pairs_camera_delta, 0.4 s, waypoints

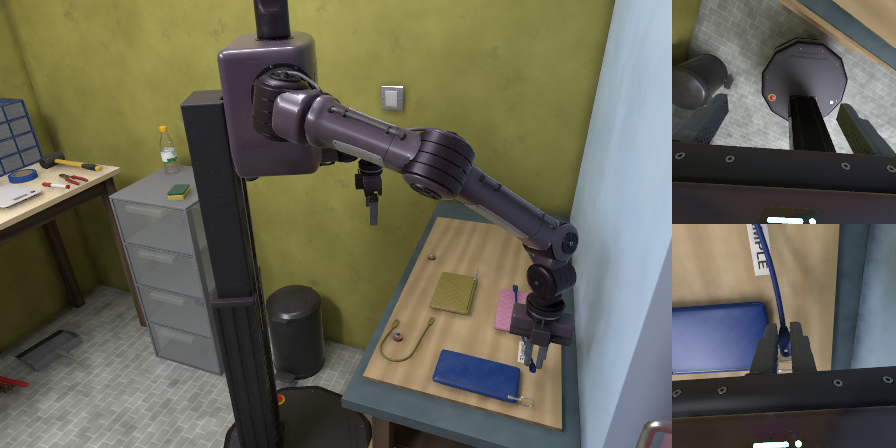R 408 282 979, 4 88 47, 92 15 -36, 12. L 102 -36 1362, 4 88 47, 4 47 -88, 110. Base. Camera 1650, -4 -88 -47

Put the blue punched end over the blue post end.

R: position x=-5 y=+23 z=-7 rotation rx=-0.1 ry=+0.1 rz=-0.1 grip=-11 | L: position x=+0 y=+0 z=+0 | base forward=+0 left=+0 turn_left=+0.0
